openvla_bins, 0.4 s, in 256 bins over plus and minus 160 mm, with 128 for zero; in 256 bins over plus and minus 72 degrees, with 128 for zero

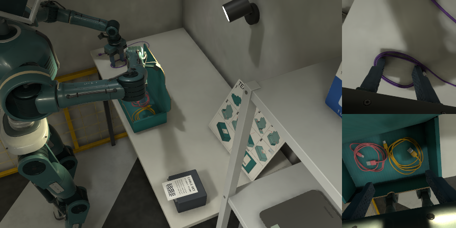R -139 -93 1603, 0 68 74, 40 67 -62, 90. L -279 -274 1941, 0 67 74, 68 -54 49, 48. Base. Camera 2072, 0 -68 -73

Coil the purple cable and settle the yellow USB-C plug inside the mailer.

128 128 128 128 128 128 209 128 124 124 128 118 118 85 128 128 128
